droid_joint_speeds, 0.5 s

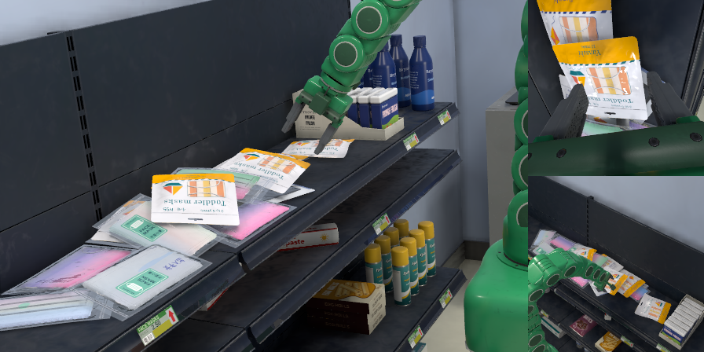R joints 7 -2 6 34 -14 5 -94, 554 -32 106, 57 6 -82, -81 -10 -57, 71. Camera -266 1478 521, 50 -82 -27, -86 -50 -10

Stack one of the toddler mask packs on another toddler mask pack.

[-0.07, 0.08, -0.06, 0.02, 0.02, -0.10, 0.07, 0.24]
